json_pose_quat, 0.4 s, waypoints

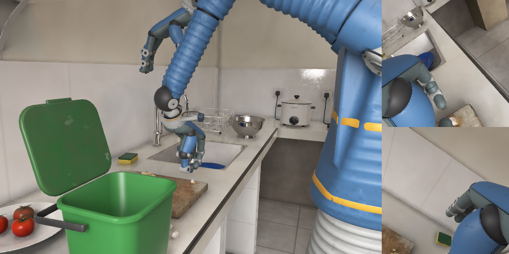R 728 72 451, 0 0 -100, 100 0 0, 154, tips 26 -17 196, 37 167 199, 7 168 200, -22 168 194. L 602 103 76, -1 0 -100, 2 100 0, 9, tips 30 -50 175, 32 -100 177, 11 -70 118, -18 -65 105. Camera 197 1092 446, 38 -91 -19, -92 -39 2
{"right": {"position": [0.728, 0.072, 0.451], "rotation": [0.000, 0.707, 0.707, -0.001], "gripper": 0.154, "thumb": [0.026, -0.017, 0.196], "index": [0.037, 0.167, 0.199], "middle": [0.007, 0.168, 0.200], "ring": [-0.022, 0.168, 0.194]}, "left": {"position": [0.602, 0.103, 0.076], "rotation": [0.005, -0.010, -1.000, -0.001], "gripper": 0.009, "thumb": [0.030, -0.050, 0.175], "index": [0.032, -0.100, 0.177], "middle": [0.011, -0.070, 0.118], "ring": [-0.018, -0.065, 0.105]}}

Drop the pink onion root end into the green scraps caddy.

{"left": {"position": [0.602, 0.103, 0.026], "rotation": [-0.001, -0.010, -1.000, 0.001], "index": [0.032, -0.100, 0.178], "middle": [0.011, -0.070, 0.120], "ring": [-0.018, -0.065, 0.107]}}
